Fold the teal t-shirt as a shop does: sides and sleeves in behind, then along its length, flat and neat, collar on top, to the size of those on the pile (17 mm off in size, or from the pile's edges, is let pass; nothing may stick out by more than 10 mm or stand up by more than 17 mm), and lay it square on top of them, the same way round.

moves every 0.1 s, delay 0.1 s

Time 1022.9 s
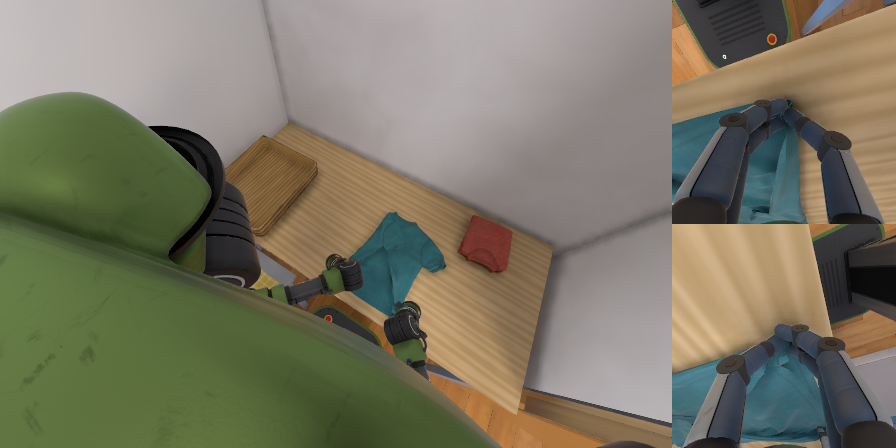C563 R558728270497600502423499436000t500495645i512499644m488506648e562648176 L502728309500600500444500583000t500507647i512495647m488494648e434652266

L504489497t500472483i500519489m500521489
L504491497t500473484i500519490
hold
L501498499
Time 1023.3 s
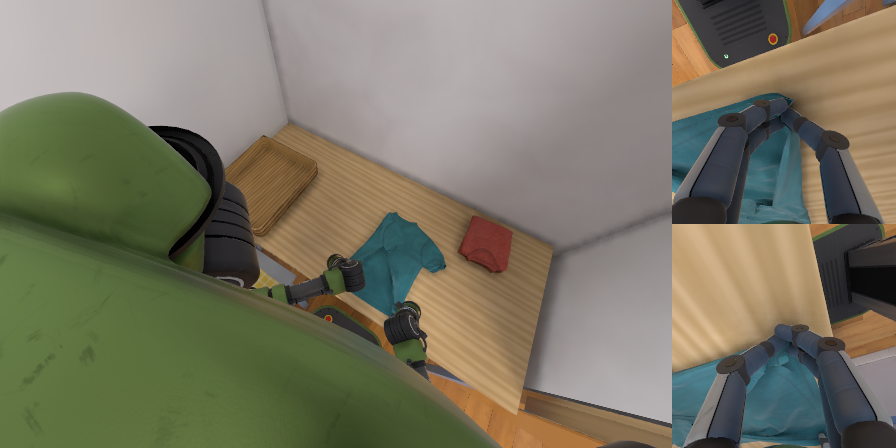C563 R558728270497600502423499436000t500495645i512499644m488506648e562648176 L504725308500600500444500583000t500505647i512495647m488495647e434652266

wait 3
L500499500
L501497499501501500500
L503495498
L504492496500502500500
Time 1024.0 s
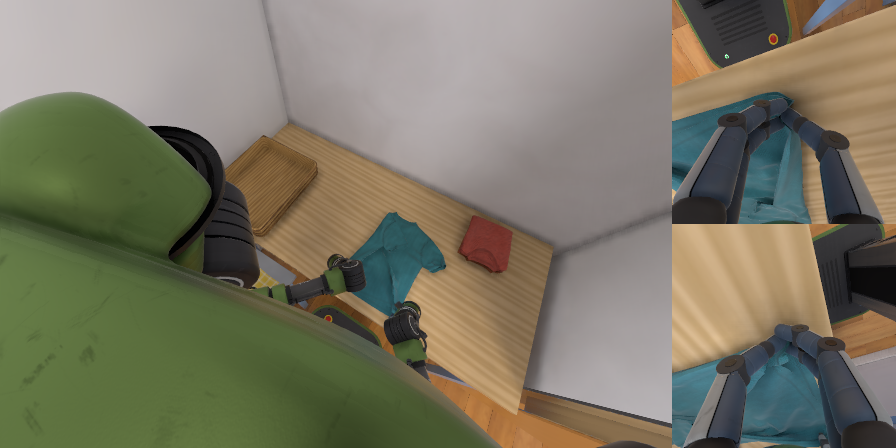C563 R558728270497600502423499436000t500495645i512499644m488506648e562648176 L504724308500600500444500583000t500505647i512495647m488495647e434652267

L506491496500502500500
L507492495500503500500
L508494494
L508496493500502500500
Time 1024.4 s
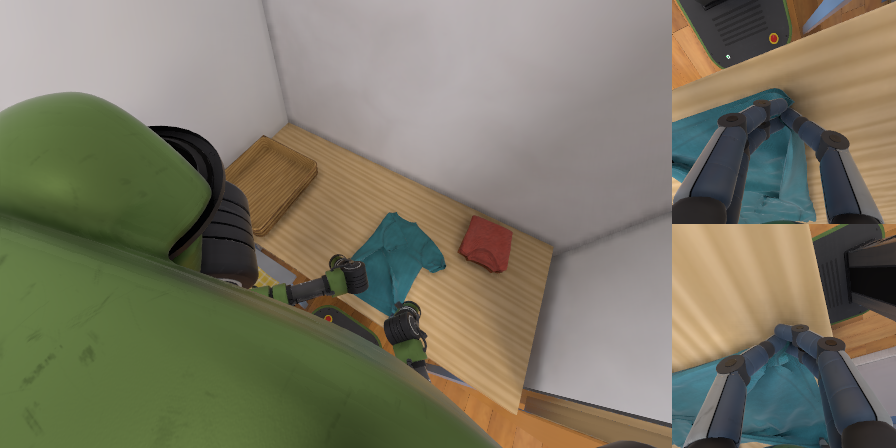C563 R558728270497600502423499436000t500495645i512499644m488506648e562648176 L506722306500600500446500584000t500505647i512495647m488495647e434652268

L510498493500502500500
L510500492500503500500
L510501492
L509503493500502500500
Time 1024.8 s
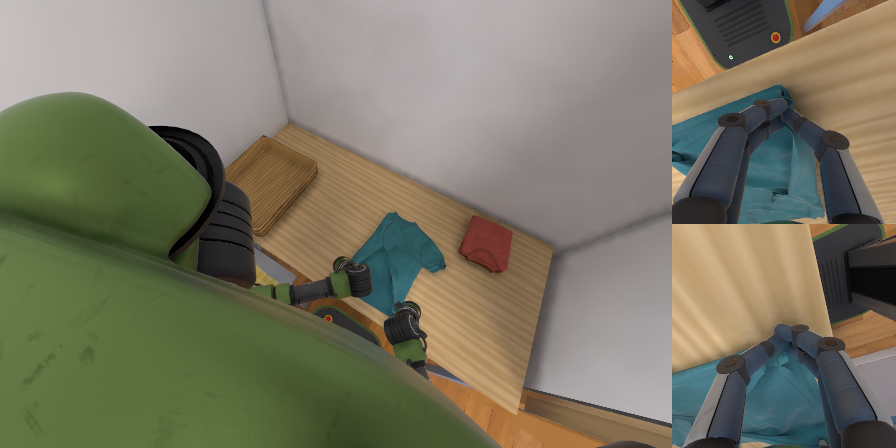C563 R558728270497600502423499436000t500495645i512499644m488506648e562648176 L510721304500600501449499586000t500505647i512495647m488495647e436653270

L509504493500502500500
L509506494
L508508494499502500500
L507509494
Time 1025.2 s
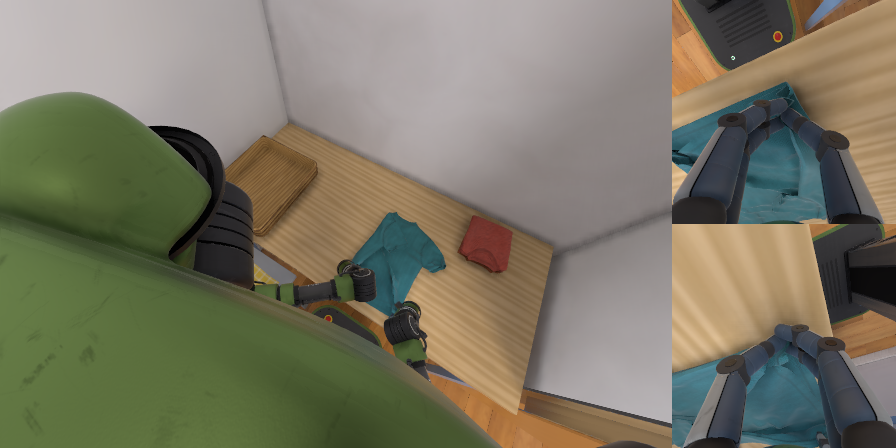C563 R558728270497600502423499436000t500495645i512499644m488506648e562648176 L512722302500600501451499587000t500505647i512495647m488495647e437654272

L507509494500502500500
L506508495
L505506496
L503504497
